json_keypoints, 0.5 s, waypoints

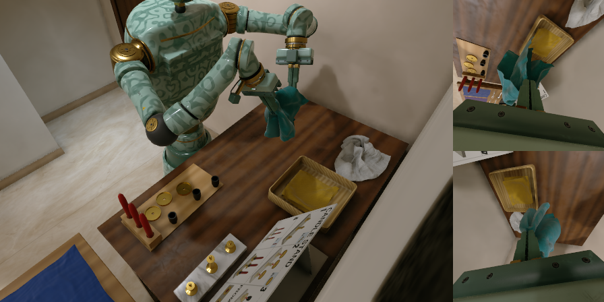R 521 -49 366, 30 39 -87, -94 -5 -35, 2. L 509 79 365, 33 -43 -84, 93 32 20, 1. Base. Camera 897 -651 897, -48 50 -72, 74 67 -2
{"right": {"points": [484.7, -95.6, 469.9, 531.0, -47.9, 369.3, 510.3, -49.1, 361.7]}, "left": {"points": [469.8, 129.8, 465.9, 519.4, 82.0, 367.0, 499.6, 75.2, 362.7]}, "base": [0.0, 0.0, 0.000]}

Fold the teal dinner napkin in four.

{"right": {"points": [491.2, -95.4, 440.8, 535.3, -30.0, 349.6, 514.0, -28.5, 343.1]}, "left": {"points": [493.9, 91.3, 530.5, 525.7, 79.2, 414.9, 507.1, 72.2, 412.3]}}
